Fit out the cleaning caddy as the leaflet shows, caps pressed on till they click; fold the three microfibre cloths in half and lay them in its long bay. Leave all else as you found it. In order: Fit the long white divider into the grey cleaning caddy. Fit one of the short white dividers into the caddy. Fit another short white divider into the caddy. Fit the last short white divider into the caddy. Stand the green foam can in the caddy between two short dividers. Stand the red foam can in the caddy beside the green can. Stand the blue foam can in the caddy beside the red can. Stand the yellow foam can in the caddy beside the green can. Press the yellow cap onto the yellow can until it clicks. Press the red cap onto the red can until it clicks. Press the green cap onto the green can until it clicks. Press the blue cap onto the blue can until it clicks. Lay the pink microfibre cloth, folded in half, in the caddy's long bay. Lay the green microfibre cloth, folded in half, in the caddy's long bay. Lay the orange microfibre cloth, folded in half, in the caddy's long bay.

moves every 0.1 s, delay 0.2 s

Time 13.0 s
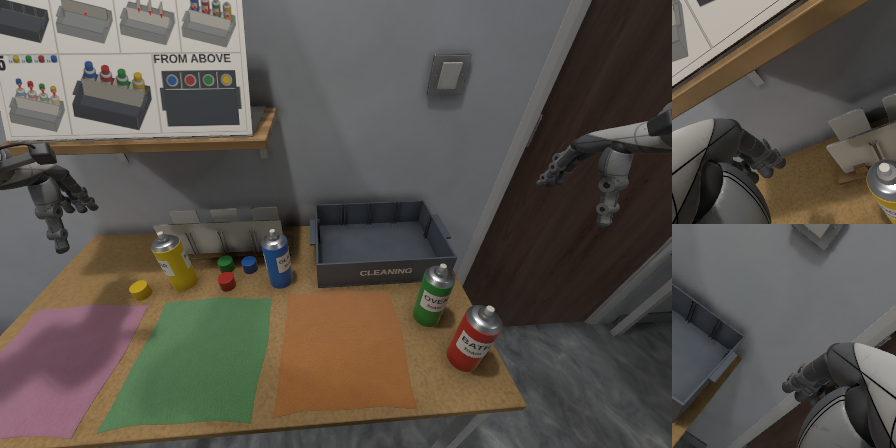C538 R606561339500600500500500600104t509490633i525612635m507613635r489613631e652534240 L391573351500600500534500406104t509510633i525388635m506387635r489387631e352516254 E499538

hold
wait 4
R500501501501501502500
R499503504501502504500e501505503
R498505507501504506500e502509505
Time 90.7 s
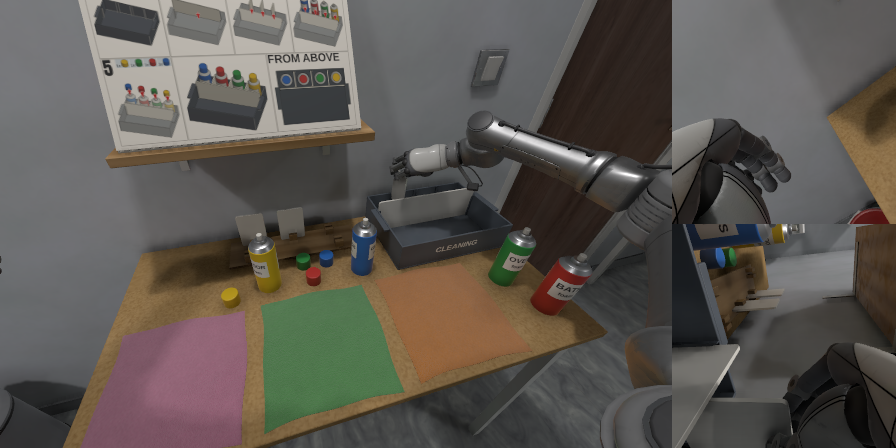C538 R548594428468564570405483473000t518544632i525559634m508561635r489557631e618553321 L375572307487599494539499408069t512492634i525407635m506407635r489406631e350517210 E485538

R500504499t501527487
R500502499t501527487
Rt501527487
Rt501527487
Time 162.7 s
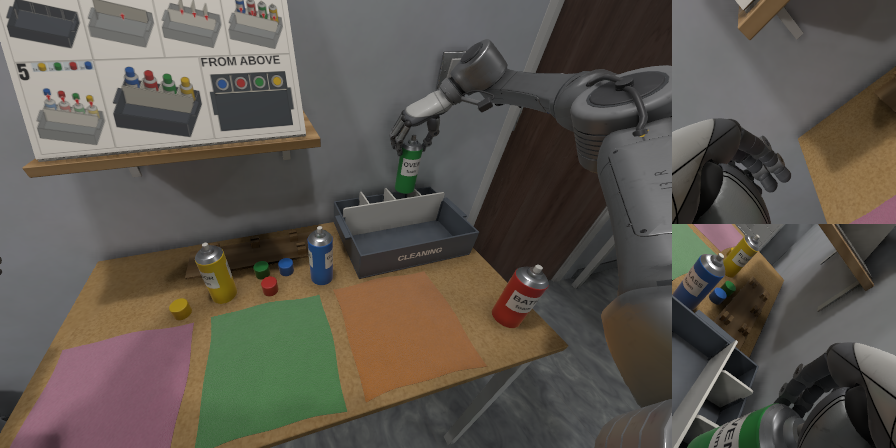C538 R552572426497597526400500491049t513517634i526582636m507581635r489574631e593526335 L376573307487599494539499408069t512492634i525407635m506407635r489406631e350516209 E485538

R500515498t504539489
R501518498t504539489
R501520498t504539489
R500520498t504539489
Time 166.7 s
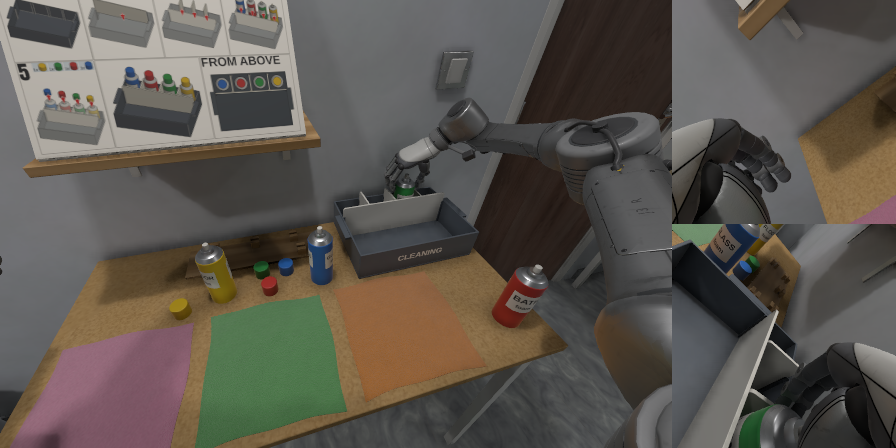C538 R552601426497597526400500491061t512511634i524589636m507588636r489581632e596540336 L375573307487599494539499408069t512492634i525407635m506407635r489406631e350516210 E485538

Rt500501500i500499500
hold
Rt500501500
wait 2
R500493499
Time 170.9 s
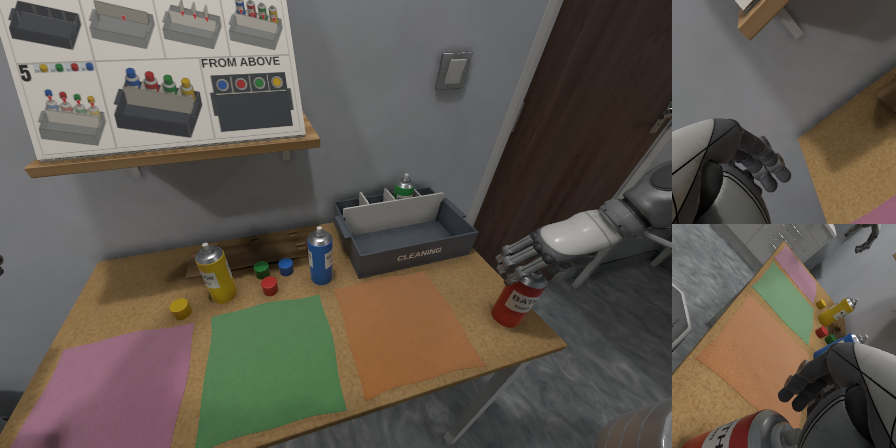C538 R595601336498597525400500491080t511503634i525599636m506600636r488600632e646527252 L375573308487599494539499408069t512492634i525407635m506407635r489406631e350516211 E485538

hold
hold
hold
hold
hold
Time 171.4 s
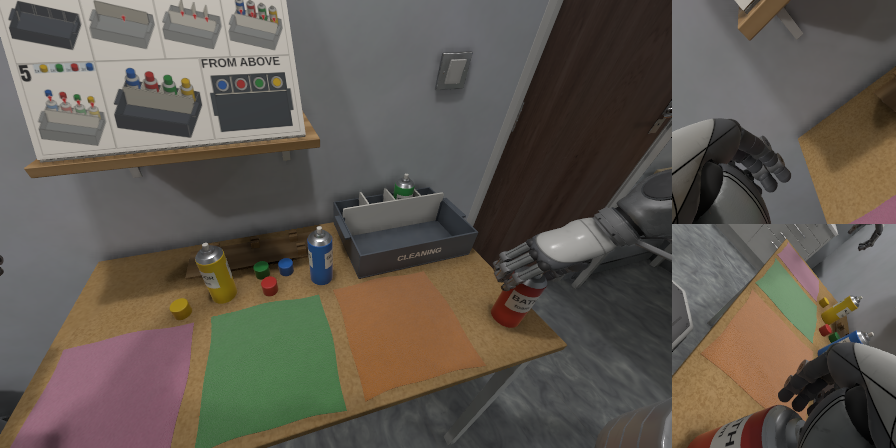C538 R595602336498597526400500491080t511503634i525599636m506600636r488600632e646527253 L375573308487599494539499408069t512492634i525407635m506407635r489406631e350516211 E485538

R499499500
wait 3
Rt500502500i500498500m500497500r500497500
Rt501505500i500494500m500493500r500494500
Rt501508500i500491500m500490500r500491500
Rt502510500i500490500m500489500r500489500
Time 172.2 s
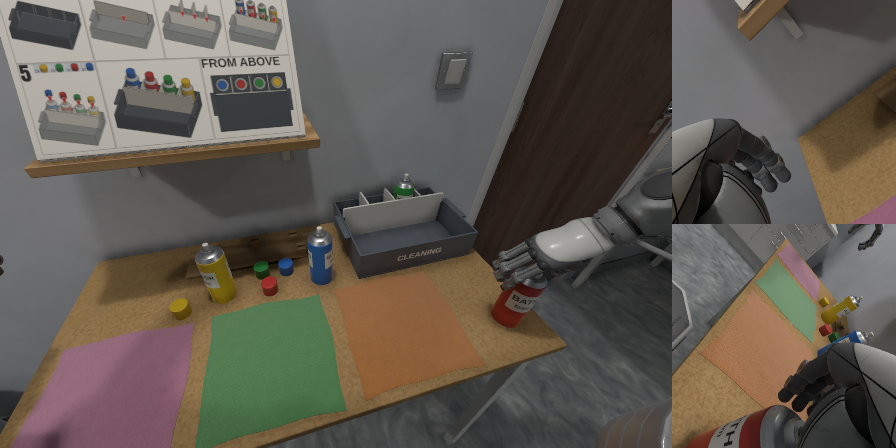C538 R595602337498597526400500491076t511505634i525597636m506597636r488597632e646526253 L375573308487599494539499408069t512492634i525407635m506407635r489406631e350516211 E485538

Rt502510500i500490500m500489500r500489500
Rt502510500i500489500m500489500r500489500
Rt500498500i500489500m500489500r500489500
Rt500499500i500499500m500499500r500495500
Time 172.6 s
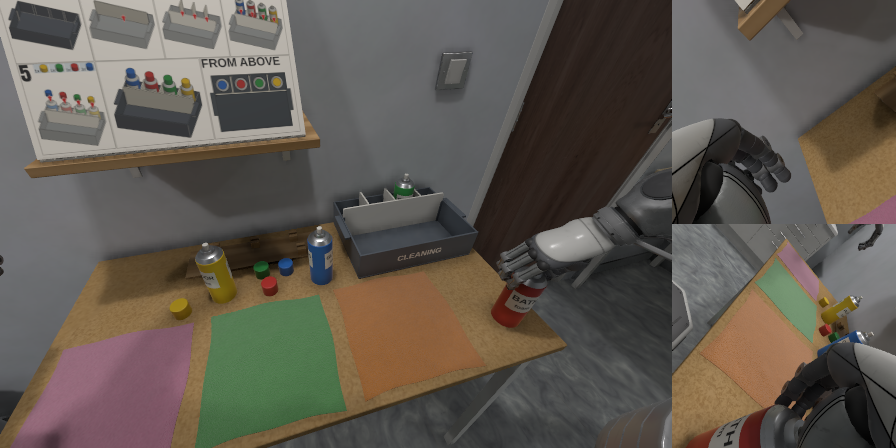C538 R595602337498597526400500491052t513514634i525584636m506582636r489582632e646526253 L375573308487599494539499408069t512492634i525407635m506407635r489406631e350516211 E485538

Rt501515498i499494498m500498498r500497500
Rt503533494i499489497m500496498
Rt504541489i498480495m500490497
Rt503537490i498478495m500489497
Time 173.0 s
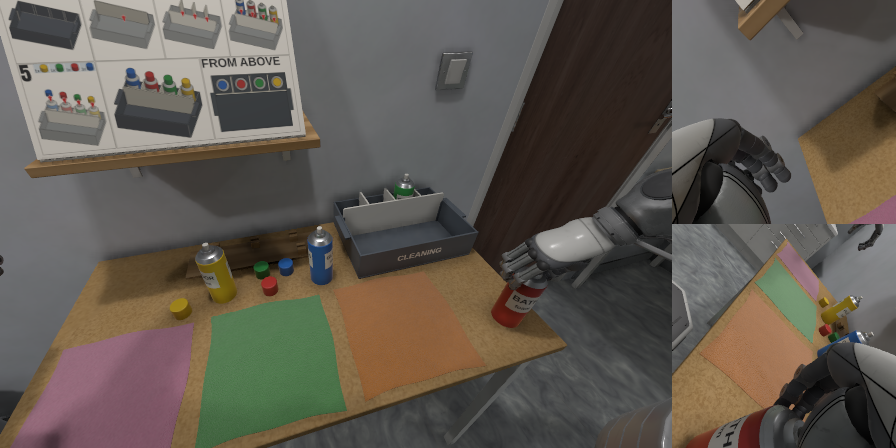C538 R595603337498597526400500491050t513516634i525583635m506582635r489578632e646526253 L375573308487599494539499408069t512492634i525407635m506407635r489406631e350516211 E485538

Rt503538489i498474494m500485496r500497500
Rt503537489
Rt503538489
Rt503538489i497475494
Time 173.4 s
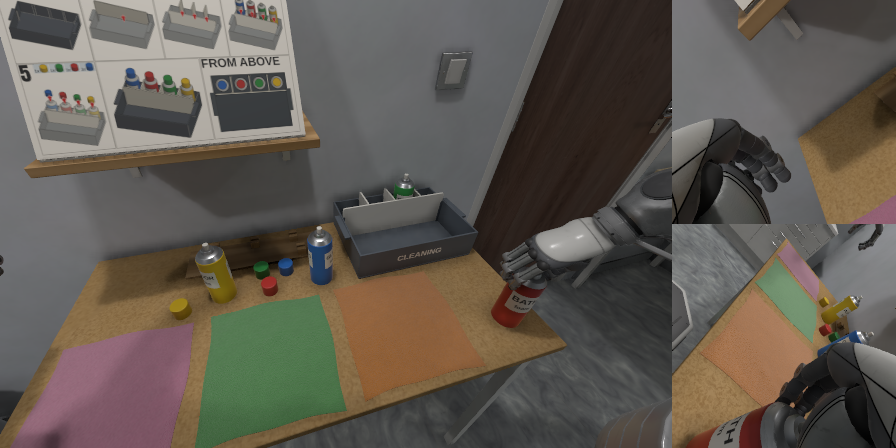C538 R595602337498597526400500491048t513518634i526583635m506581635r489575632e646526253 L375573308487599494539499408069t512492634i525407635m506407635r489406631e350516211 E485538

Rt503538489
R500496499t503538489
R500491499t503538489
R500483499t503538489
R499477499t504538489
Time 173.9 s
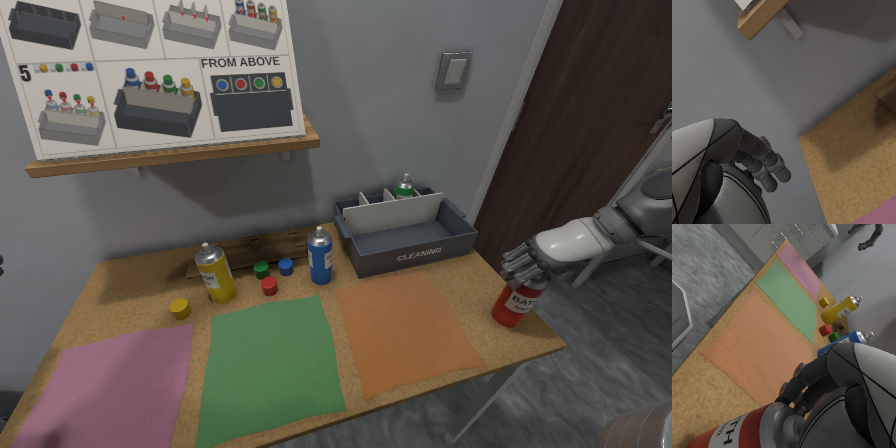C538 R595602336498597526400500491048t513518634i526583635m506581635r489575632e646526253 L375573308487599494539499408069t512492634i525407635m506407635r489406631e350516211 E485538

R497472503t504538489
R493471508t504538489
R489472512t504538489
R486474515t504538489
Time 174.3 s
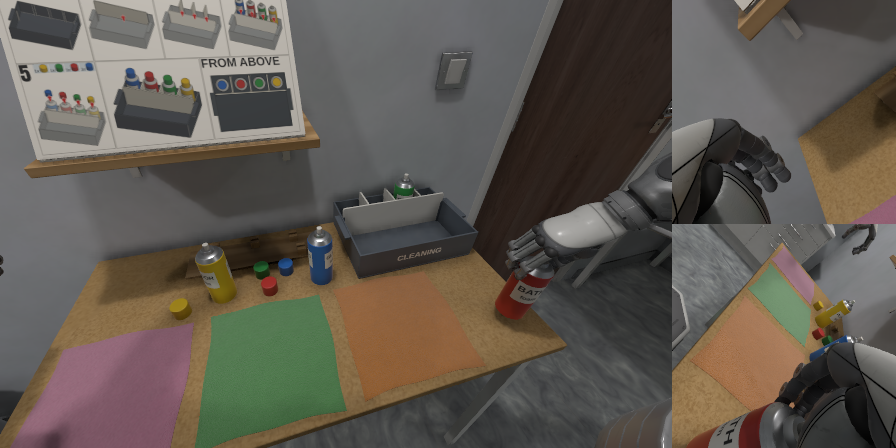C538 R594592338498597526400500491048t513518634i526583635m506581635r489575632e645526253 L375573308487599494539499408069t512492634i525407635m506407635r489406631e350516211 E485538

R485474517t504538489
R485474517t504538489
R485475517t504538489
R485476517t504538489
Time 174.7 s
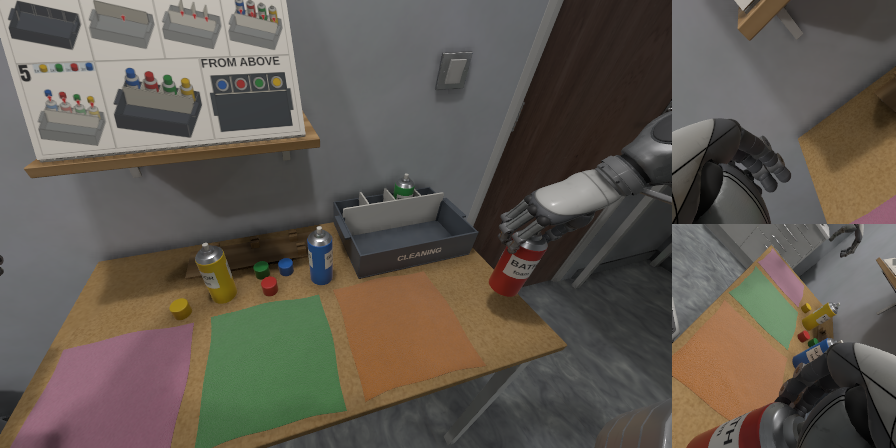C538 R588581345498597525400500491048t513518634i526583635m506581635r489575632e645524261 L375573308487599494539499408069t512492634i525407635m506407635r489406631e350516210 E485538

R483481518501501500500t504538489
R480489520t504538489
R478494522500502501500t504538489
R477496522t504538489
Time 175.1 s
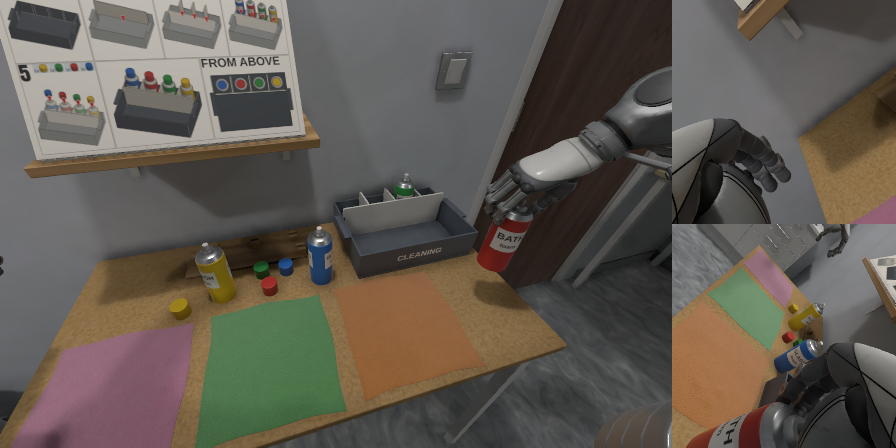C538 R581572353498597526400500491048t513518634i526583635m506581635r489575632e642522271 L375573308487599494539499408069t512492634i525407635m506407635r489406631e350516210 E485538

R478498523501501500500t504538489
R478498522501502500500t504538489
R477497522501502500500t504538489
R476497522501501500500t504538489e485494529
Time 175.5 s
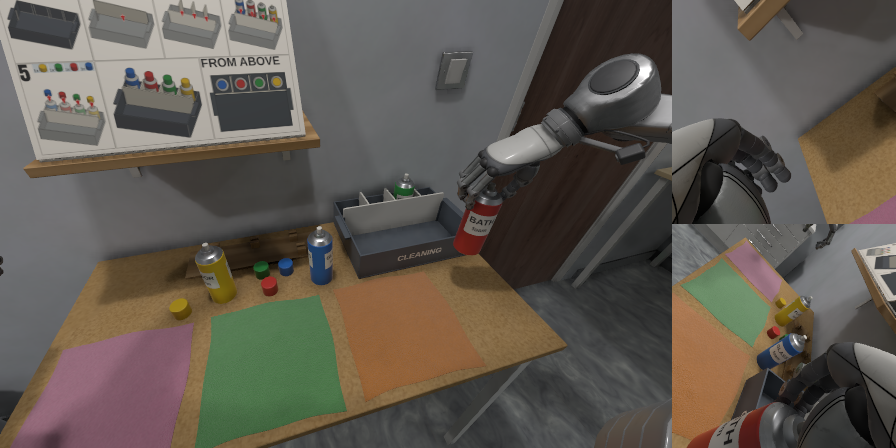C538 R570572365498597525400500494048t513518634i526583635m506581635r489575632e638521284 L375573308487599494539499408069t512492634i525407635m506407635r489406631e350516210 E485538

R476497523501501500500t504538489
R477497523501502500500t504538489
R478498522t504538489
R477497522501501500500t504538489
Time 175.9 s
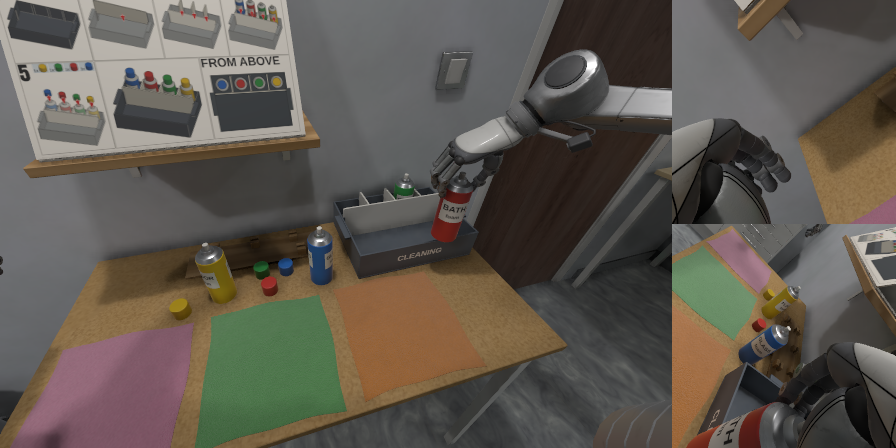C538 R561571375499597525400500496048t513518634i526583635m506581635r489575632e632519296 L375573308487599494539499408069t512492634i525407635m506407635r489406631e350516210 E485538

R477497522501502500500t504538489
R477497523t504538489
R477497523501501500500t504538489
R477497522501502500500t504538489e477497524
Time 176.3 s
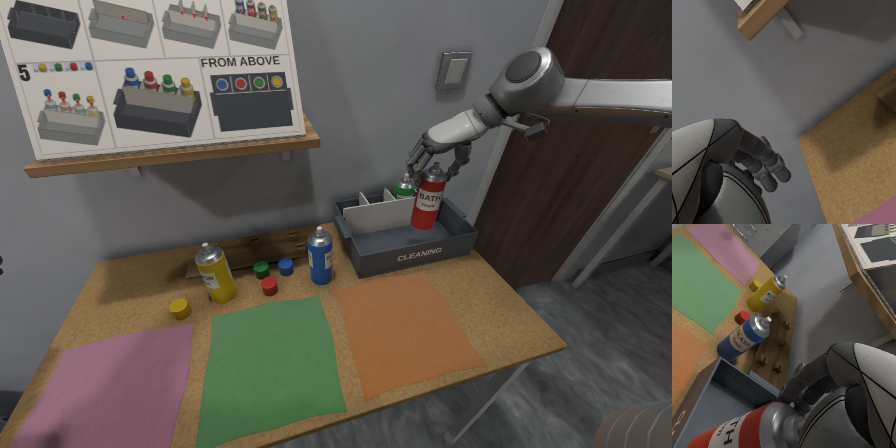C538 R551571385499597525400500498048t513518634i526583635m506581635r489575632e624518307 L375573308487599494539499408069t512492634i525407635m506407635r489406631e350516210 E485538

R478497522t504538489e476497523
R478497522501501500500t504538489e476499523
R480498524t504538489
R483499526501499500500t504538489
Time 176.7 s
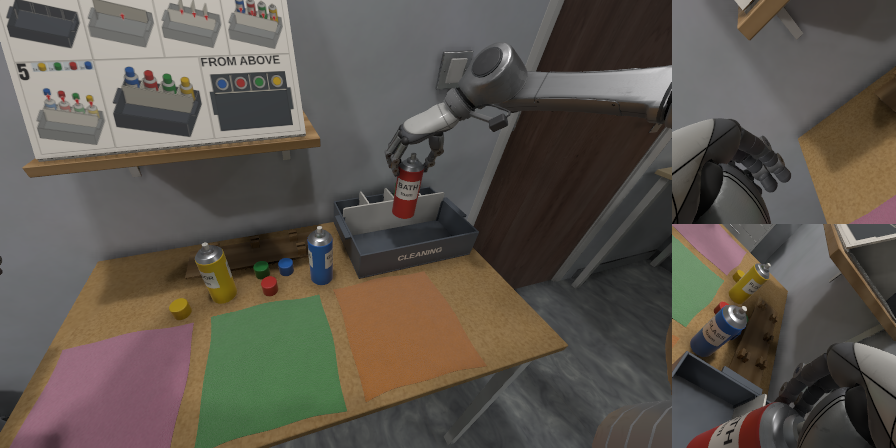C538 R542570396500597525400500500048t513518634i526583635m506581635r489575632e614517317 L375572307487599494539499408069t512492634i525407635m506407635r489406631e350516210 E485538

R487500528501497500500t504538489
R490501529501496500500t504538489
R492501528501496500500t504538489
R493500524501496500500t504538489i496474494
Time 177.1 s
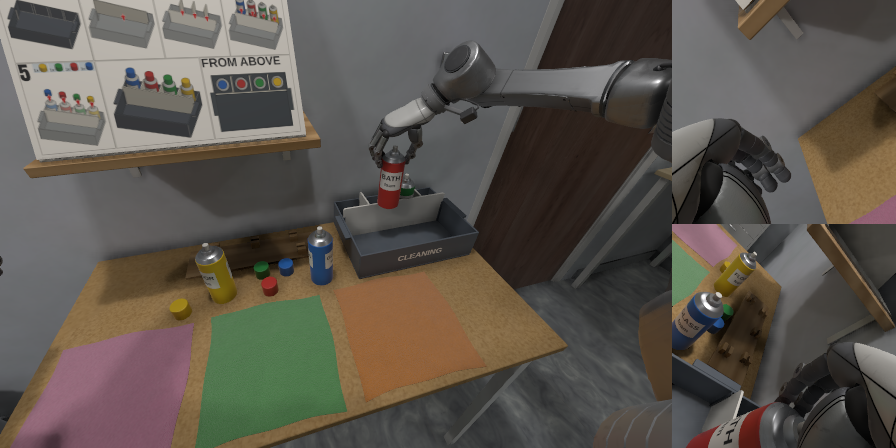C538 R535571408499597525400500497048t513518634i526583635m506581635r489575632e603521328 L375573307487599494539499408069t512492634i525407635m506407635r489406631e350516210 E485538

R495499519501497500500t504538489
R497499513501498500500t504538489
R498499507t504538489m501486496
Rt504538489
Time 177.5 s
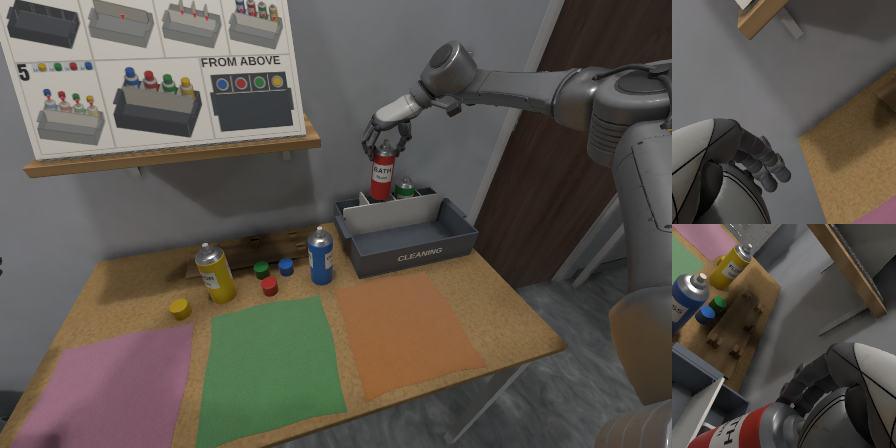C538 R532572419498597525400500492048t513517634i525583636m506581635r489575632e593525334 L376573307487599494539499408069t512492634i525407635m506407635r489406631e350516209 E485538

Rt504538489
Rt504538489
Rt504538489
Rt504538489
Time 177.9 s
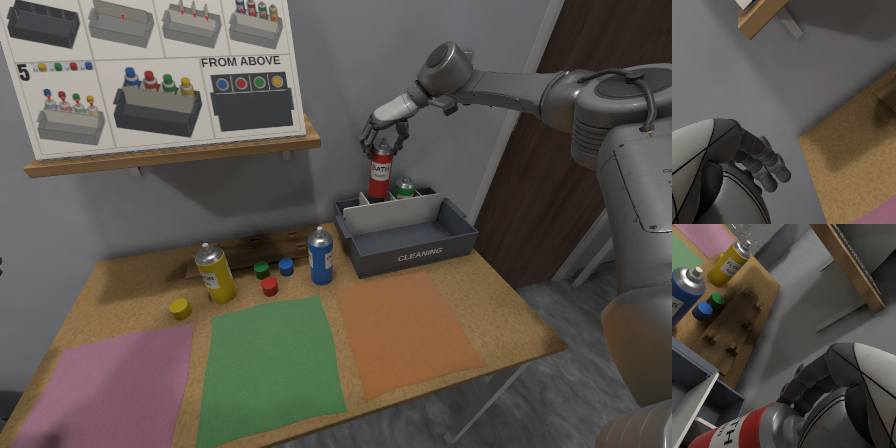C538 R531572420497597526400500491049t513517634i525583636m506581635r489575632e592525335 L376573307487599494539499408069t512492634i525407635m506407635r489406631e350516209 E485538

R501498499t504538489
Rt504538489
Rt504538489
Rt504538489
Rt503538489
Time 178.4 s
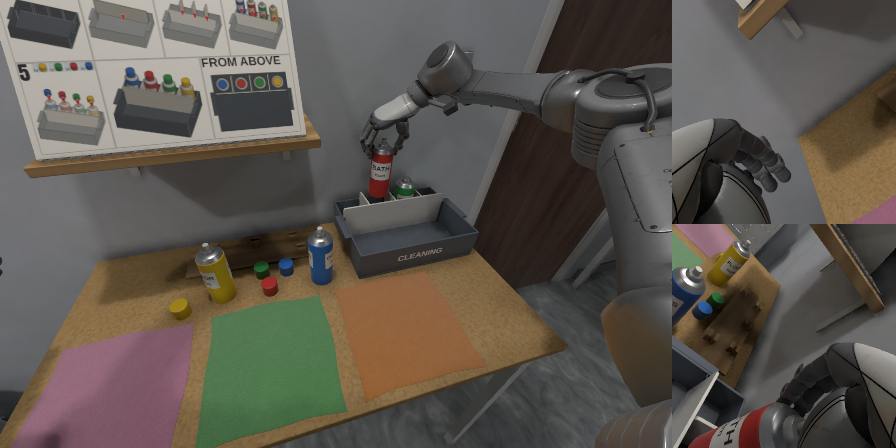C538 R532572420497597526400500491049t513517634i525583636m506581635r489575632e592525335 L376573307487599494539499408069t512492634i525407635m506407635r489406631e350516209 E485538

Rt503538489i498475494
R501499498t503538489
R501502498t503538489
R501506499t503538489
R501511499t503538489
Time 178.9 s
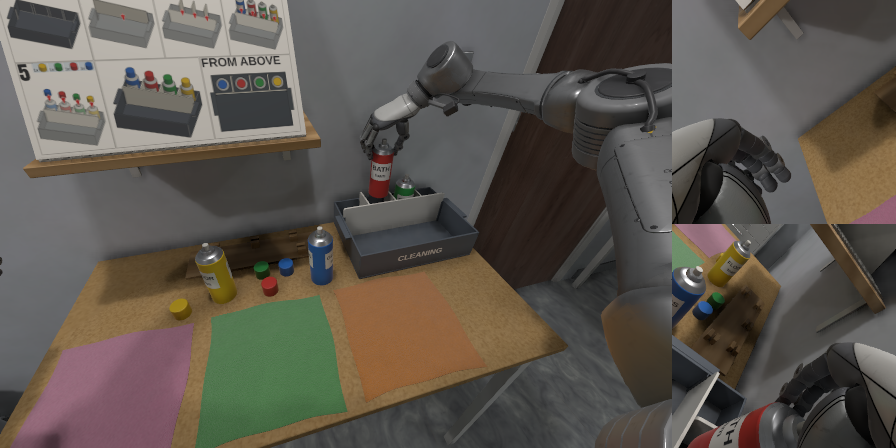C538 R532573420498597526400500491048t513517634i526583636m507581635r489575632e593525335 L376573307487599494539499408069t512492634i525407635m506407635r489406631e350516209 E485538

R500515499t503538489
R500518499t503538489
R500520498t503538489
R501521498t503538489
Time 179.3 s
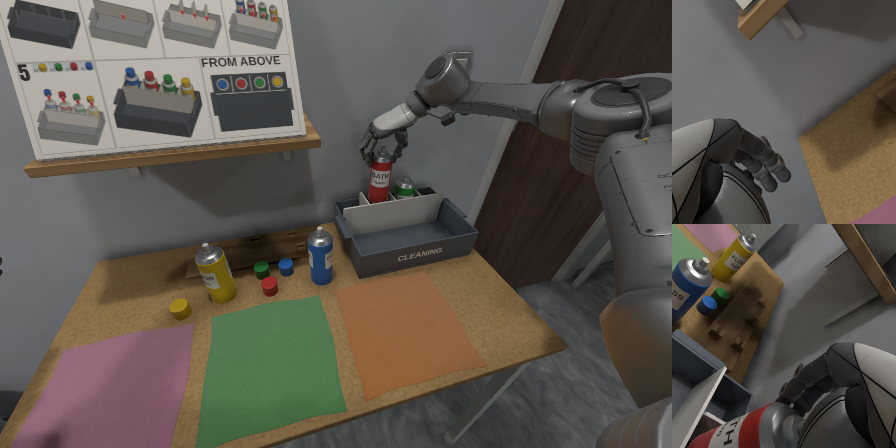C538 R532580420498597526400500491048t513517634i526583636m507581635r489575632e593529335 L376573307487599494539499408069t512492634i525407635m506407635r489406631e350516209 E485538

R501521498t503538489
R500521499t504538489
R500520498t504538489
R500518498t504538489
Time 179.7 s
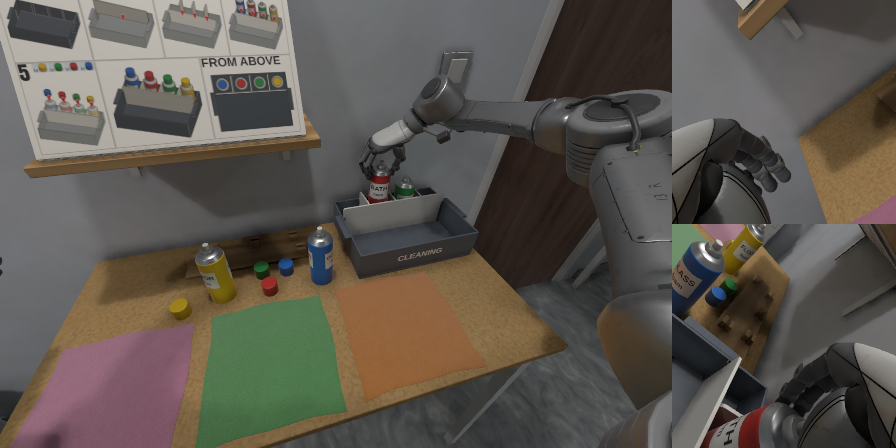C538 R532590420498597526400500491048t513517634i526583636m507581635r489575632e594534336 L376573307487599494539499408069t512492634i525407635m506407635r489406631e350516209 E485538

R501514498t504538489
R501510499t504538489
R500507499t504538489
Rt504538489
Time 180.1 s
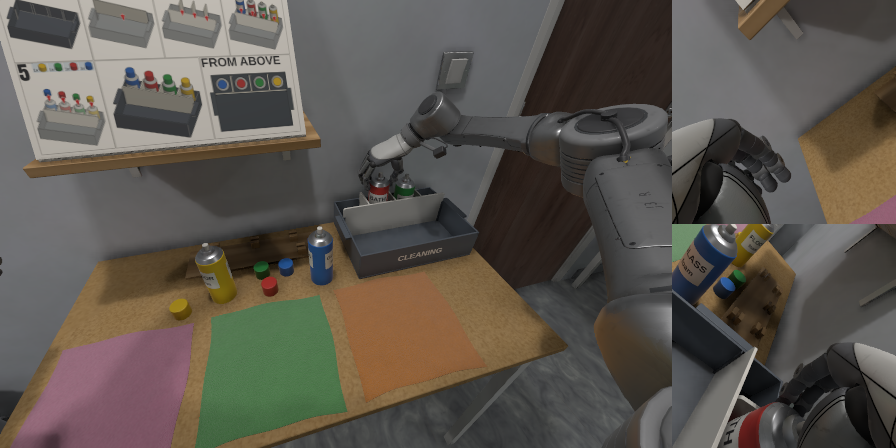C538 R532597420498597526400500491048t513517634i526583636m507581635r489575632e594537336 L376573307487599494539499408069t512492634i525407635m506407635r489406631e350516209 E485538

Rt504538489
Rt504538489
Rt504538489
Rt504538489
R501500499t504538489
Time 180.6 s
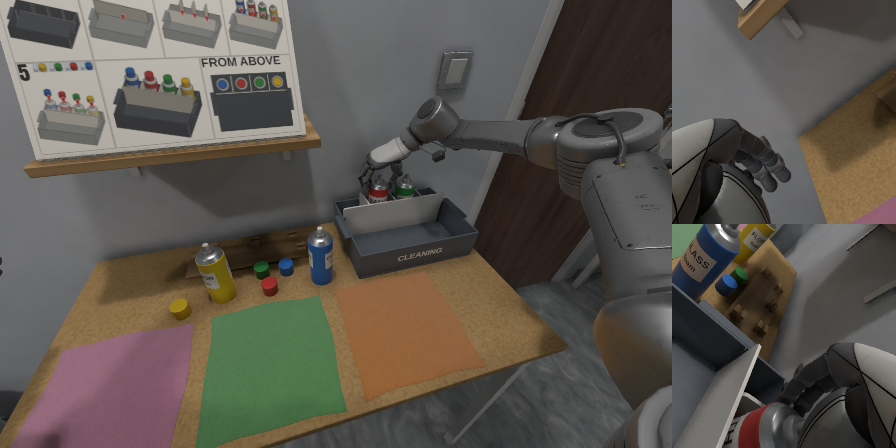C538 R532599420497597526400500491048t513517634i526583636m507581635r489575632e594538336 L376573307487599494539499408069t512492634i525407635m506407635r489406631e350516209 E485538

R501502498t504538489
R500503498t504538489
R500503499t504538489
R500503499t504538489
R501503499t504538489
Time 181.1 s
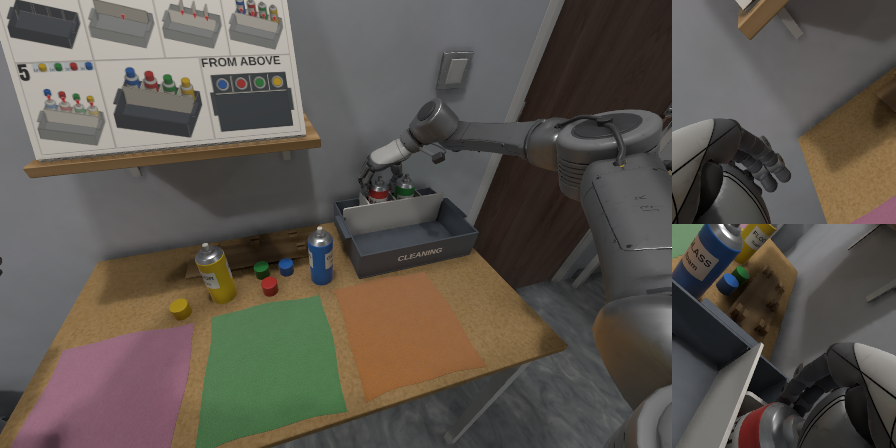C538 R532600420497597526400500491048t513517634i526583636m507581635r489575632e594539337 L376573307487599494539499408069t512492634i525407635m506407635r489406631e350516209 E485538

R501501498t504538489
R500498499t504538489
R500498499t504538489
Rt504538489
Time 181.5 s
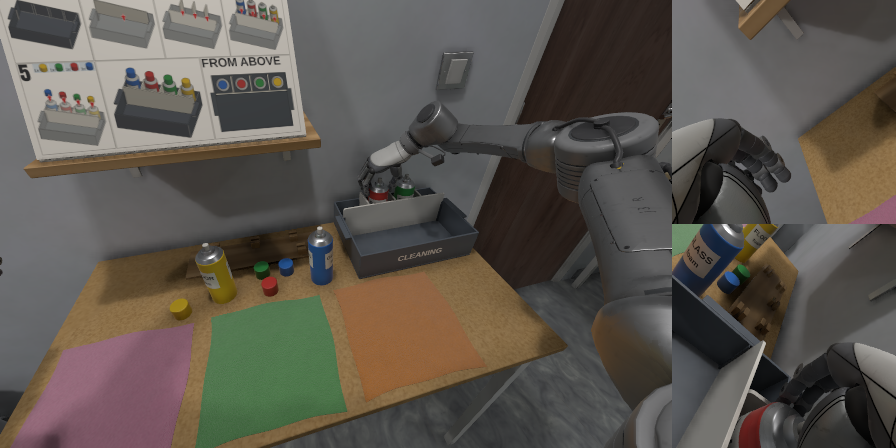C538 R532601420497597526400500491048t513517634i526583636m507581635r489575632e594539337 L376573307487599494539499408069t512492634i525407635m506407635r489406631e350516210 E485538

Rt504538489
Rt504538489
Rt504538489
R501499499t503534491i497477495m500488497
Rt501516498i499489499m500494499
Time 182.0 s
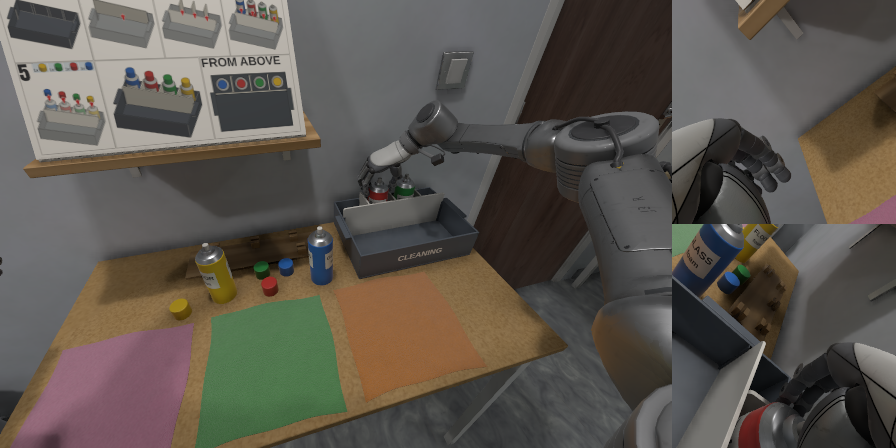C538 R532601420497597526400500491050t513517634i526584636m507582636r489575632e594539337 L376573307487599494539499408069t512492634i525407635m506407635r489406631e350516210 E485538

Rt500499500i500501500m500500501
Rm500501500r500501500
Ri500501500
Rt500501500m500501499r500502500
Rt500499500i500502500m500502500r500503500
Rt499495500i500505500m500505500r500507500
Rt499493499i499509499m500508499r500513500
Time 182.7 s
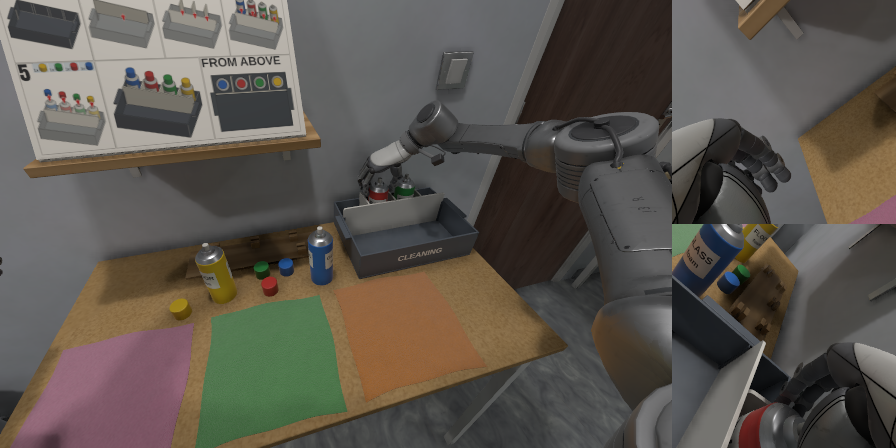C538 R532601420497597526400500491055t513514634i526586636m507585636r489578632e594539337 L376573307487599494539499408069t512492634i525407635m506407635r489406631e350516210 E485538

Rt499493499m500508499r500514500
Rt500498500i499503500m500504500
Ri500499500
hold
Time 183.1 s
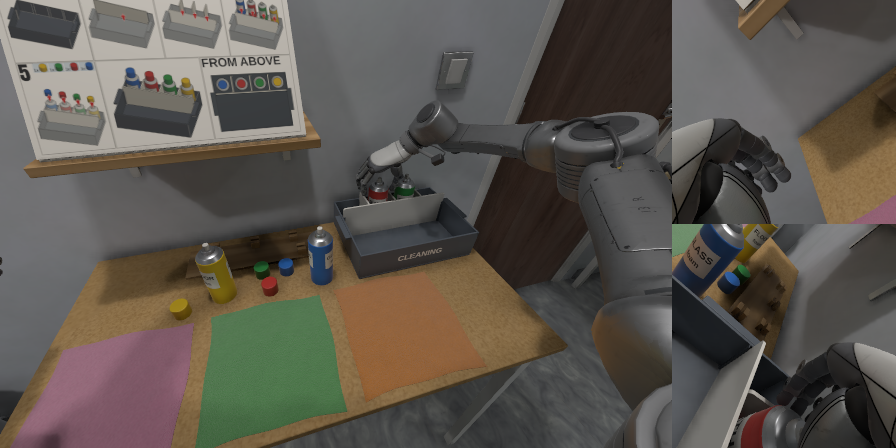C538 R532601420498597526400500491069t512508634i525594635m507593635r488592632e594539337 L376573307487599494539499408069t512492634i525407635m506407635r489406631e350516210 E485538

Rt500501500
Rt500501500
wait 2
R500493498
R500486498
R501478498
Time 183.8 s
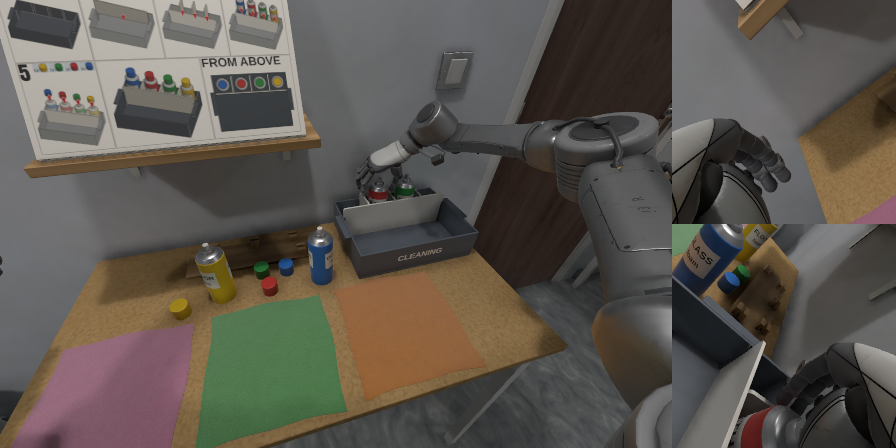C538 R532600420498597526400500491067t512509634i525592635m507592636r488593632e594539337 L376573307487599494539499408069t512492634i525407635m506407635r489406631e350516210 E485538

R501472497i500501500m500501500r500501500
R500468495
R500470490t500499500r500502500
R499478479500502500500i500501500m500501500
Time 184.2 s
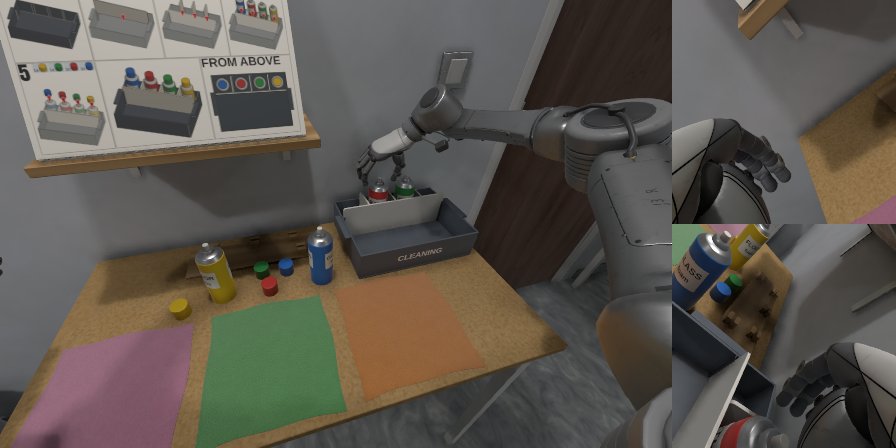C538 R531587419497596526400500491067t512509634i525593635m507593636r488593632e595533335 L376573307487599494539499408069t512492634i525407635m506407635r489406631e350516210 E485538

R498487468500503500500t500498500
R498492462499503500500i500502500m500502500r500501500
R498493462499503501500i500501500m500501500
R497493463500503501500t500498500i500502500m500502500r500502500
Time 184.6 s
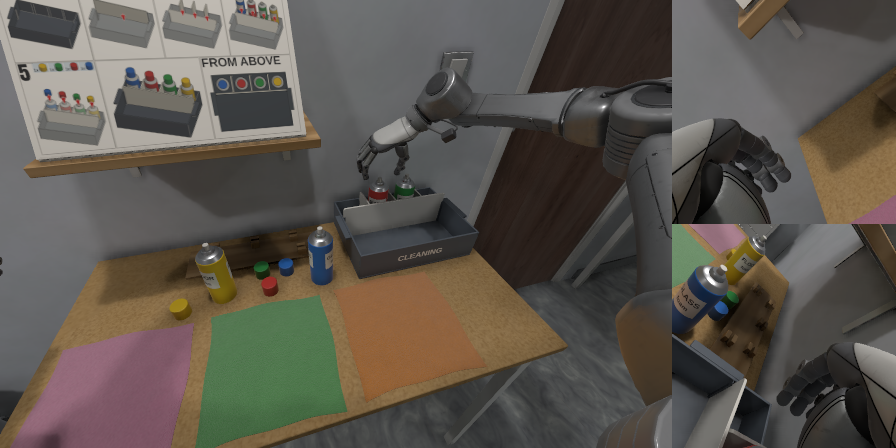C538 R531582407499596526400500495070t512508634i525594635m507594636r488595632e604525328 L375573307487599494539499408069t512492634i525407635m506407635r489406631e350516210 E485538

R496494463499503500500r500501500
R490496465t500498500i500502500m500502500r500502500
R484499469
R478502472t500498500i500502500m500502500r500502500
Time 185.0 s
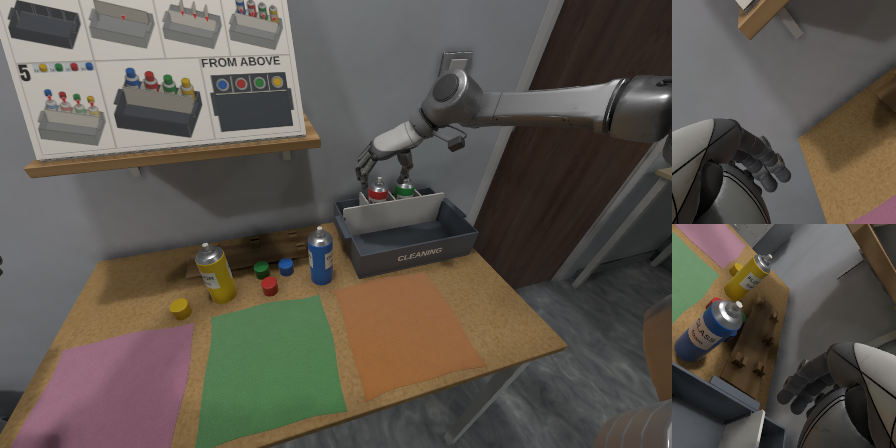C538 R528580392500596526400500499073t511506634i525596635m507596636r488596632e612520321 L375573308487599494539499408069t512492634i525407635m506407635r489406631e350516210 E485538

R474504473500499500500i500501500e492492503
R472504474500498500500i500501500e489491505
R473504474t500499500m500501500r500501500
R473504474499498501500t500499500i500501500r500501500
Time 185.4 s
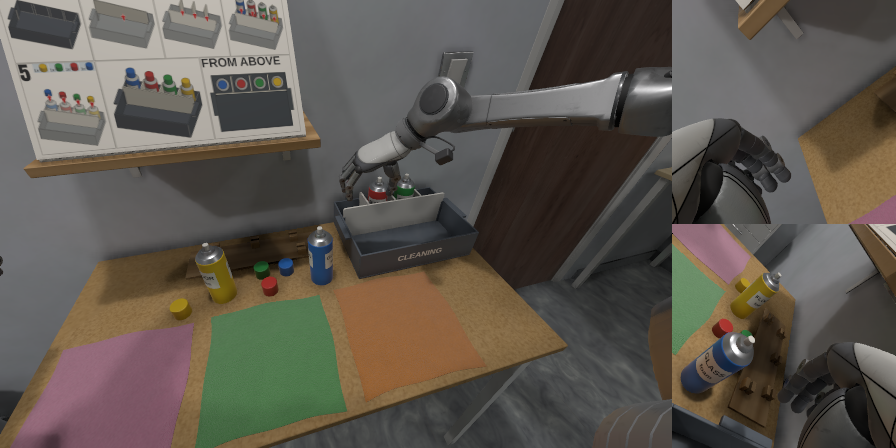C538 R517582380500596526400500498076t511505634i525597635m507597636r488598632e610516321 L375573308487599494539499408069t512492634i525407635m506407635r489406631e350516210 E485538

R474504474t500499500m500501500
R474504474500498500500t500498500i500502500m500501500r500501500
R473505476
R473508482m500501500r500502500
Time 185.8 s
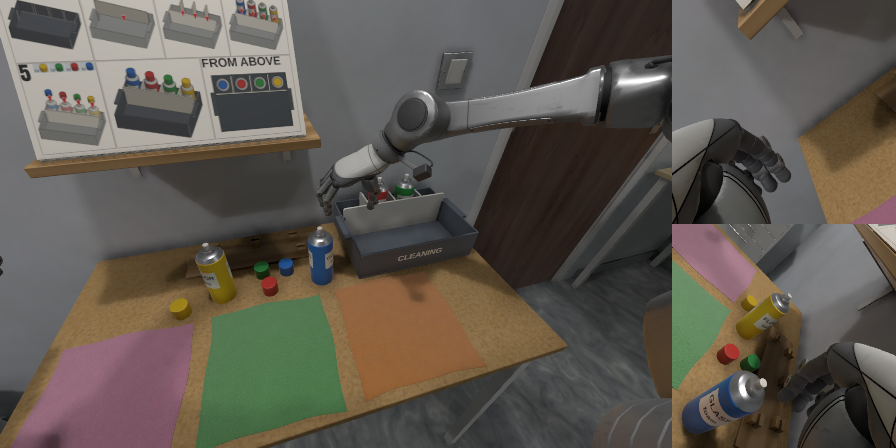C538 R503584368499597526400500496079t511503634i525599635m507598636r488599632e604512324 L375573308487599494539499408069t512492634i525407635m506407635r489406631e350516210 E485538

R474511489500499501500
R478518498
R484524505
R492526505
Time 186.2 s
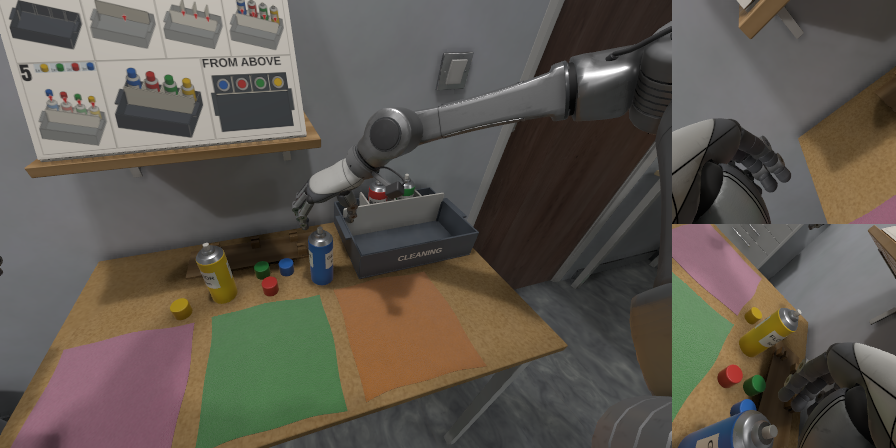C538 R493590365499597526400500495080t511503634i525599635m507599636r488600632e595511329 L376573308487599494539499408069t512492634i525407635m506407635r489406631e351516210 E485538

R499525501
R502520499
R501513498
R501507499
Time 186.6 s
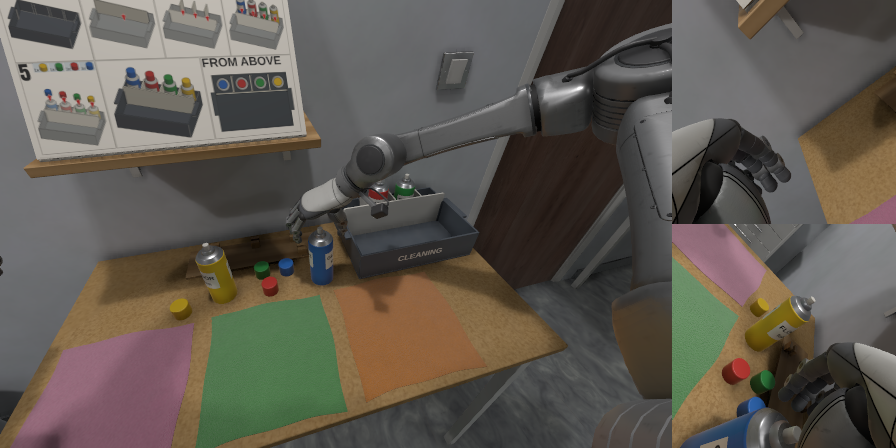C538 R491600366498597526400500495080t511503634i525599635m507599636r488601632e591516333 L376573307487599494539499408069t512492634i525407635m506407635r489406631e351516210 E485538

hold
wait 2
Rt500502500i500497500m500498500r500499500
Rt501505500i500494500m500495500r500496500
Rt501508500i500491500m500492500r500492500
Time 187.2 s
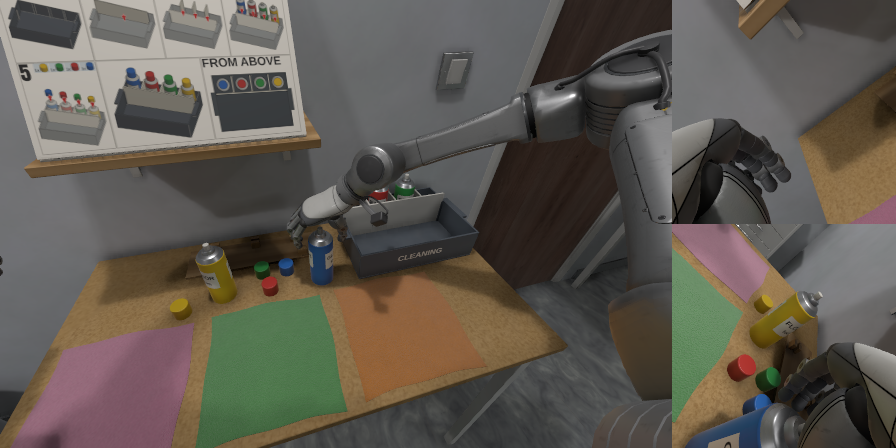C538 R491602366498597526400500495080t511503634i525599635m507599636r488600632e591517333 L376573307487599494539499408069t512492634i525407635m506407635r489406631e351516210 E485538

Rt502510500i500490500m500490500r500490500
Rt502511500i500489500m500489500r500489500
Rt502511500i500489500m500489500r500489500
Rt502510500i500489500m500489499r500489500
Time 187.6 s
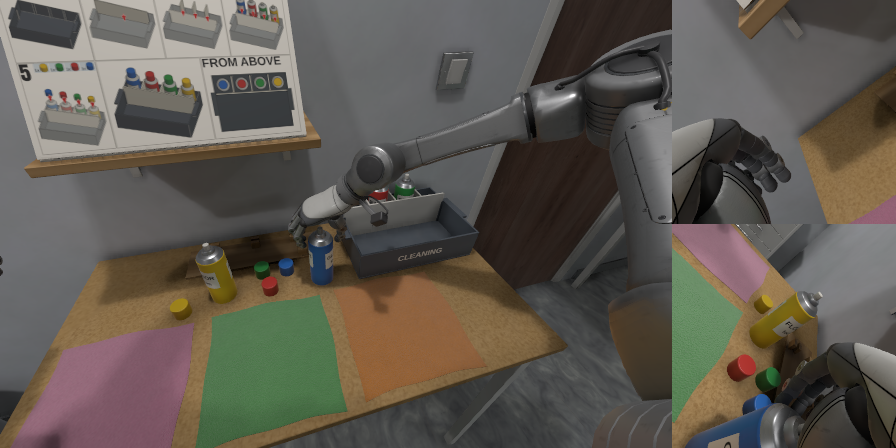C538 R491602366498597526400500495055t513515634i525585635m507586636r488588632e591517333 L376573307487599494539499408069t512492634i525407635m506407635r489406631e351516210 E485538

Rt500499500i499500500m500493500
Rt501513498i499493499m500498499
Rt502529494i498486497m500495498
Rt504540489i498479495m499492496
